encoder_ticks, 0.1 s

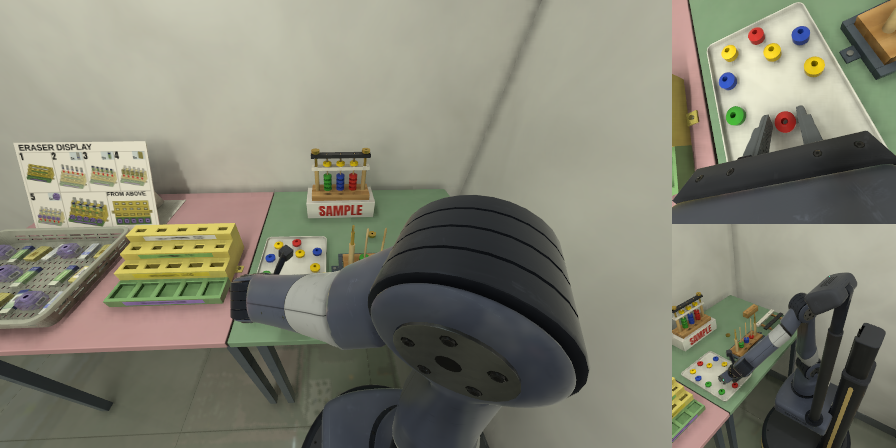R joints -58 18 108 -52 48 99, 383 267 23, 64 -8 -76, -13 -99 0, 37. Torso joints 304. Base. Camera 25 151 539, 76 -3 -65, -3 -100 0
1391,2248,3280,1457,2594,3176,37,304,0,0,2048

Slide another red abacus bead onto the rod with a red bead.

1390,2250,3278,1457,2595,3177,25,304,0,0,2048
